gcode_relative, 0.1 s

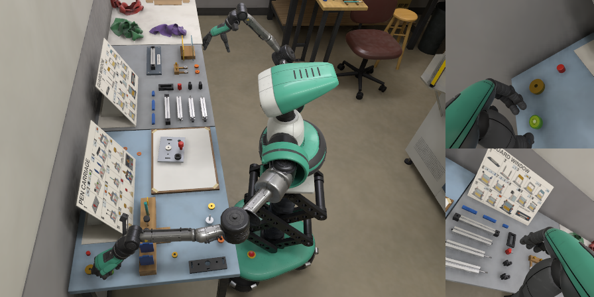R 404 -459 329, 0 1 -100, 100 0 0, 96, tips 15 -12 123, 21 106 124, 4 106 125, -13 107 122, -28 104 102. L 632 584 40, 0 0 -100, -90 -43 0, 36, tips 15 -21 125, 24 -72 125, 7 -72 126, -10 -40 66, -21 -39 60. Base. Camera 241 1089 1286, 4 -68 -73, -99 -12 6

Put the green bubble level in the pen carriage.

T2 G91 G1 X0.0 Y0.0 Z0.0 A0.0 B0.0 C0.0 S36.2
